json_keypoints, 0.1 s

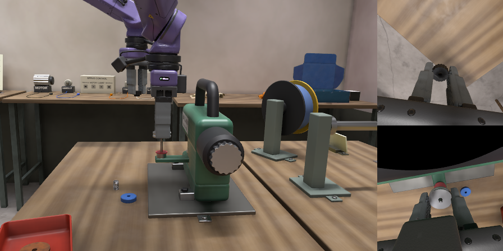R 550 -79 124, -1 0 -100, -38 -93 0, 36. L 623 258 176, 0 0 -100, -98 -21 0, 25. Base. Camera 273 -668 262, 49 85 -19, 87 -49 3
{"right": {"points": [551.0, -78.9, 244.1, 560.9, -53.2, 124.0, 539.7, -105.0, 124.2]}, "left": {"points": [623.0, 257.3, 296.4, 600.6, 252.9, 176.5, 644.9, 262.3, 176.4]}, "base": [0.0, 0.0, 0.000]}

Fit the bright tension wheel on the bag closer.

{"right": {"points": [550.9, -79.2, 217.2, 554.3, -69.8, 97.2, 546.7, -88.5, 97.2]}, "left": {"points": [623.0, 257.3, 296.4, 613.0, 255.4, 176.5, 632.5, 259.6, 176.4]}}
